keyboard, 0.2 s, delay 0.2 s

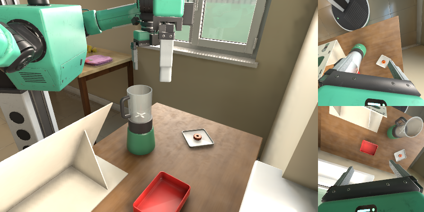R 17 118 387, 0 100 0, 5 0 100, 110. L -28 221 728, 0 100 1, 87 -1 49, 110. Base. Camera 1329, 1 49 87, 100 -3 0

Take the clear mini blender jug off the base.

L> a6 f3 s29 e8
